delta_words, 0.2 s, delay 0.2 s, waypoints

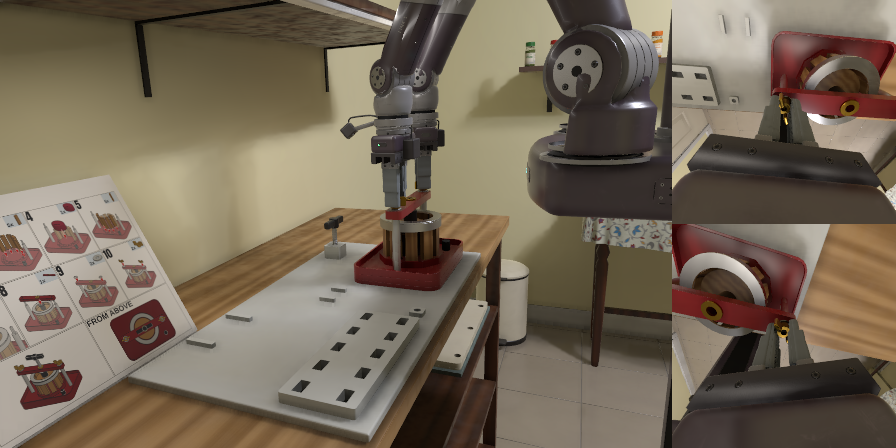R 183 194 1133, 1 100 0, 0 0 100, 17. L 103 194 961, 0 100 0, 52 0 86, 16. Base. Camera 1222, -1 24 97, 100 5 0

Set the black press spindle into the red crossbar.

R up 3 cw 1 open 13 L left 1 up 3 cw 1 open 14 B500500499
